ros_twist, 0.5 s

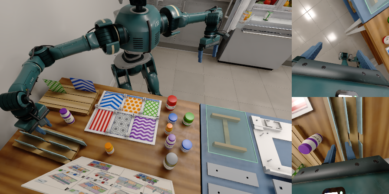R 319 -642 98, -1 0 -100, 69 -72 0, 30. L 356 292 185, 30 0 -95, 1 -100 0, 110. Base. Camera 790 -417 710, -52 34 -78, 51 86 3

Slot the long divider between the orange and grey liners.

right_twist: {linear: {x: -0.005, y: 0.003, z: -0.063}, angular: {x: -0.01, y: -0.02, z: -0.02}}
right_gripper: {position: 0.014}
left_twist: {linear: {x: 0.000, y: 0.000, z: 0.000}, angular: {x: 0.00, y: 0.00, z: 0.00}}
left_gripper: {position: 0.110}
cmd_vel: {linear: {x: 0.000, y: 0.000}, angular: {z: 0.000}}
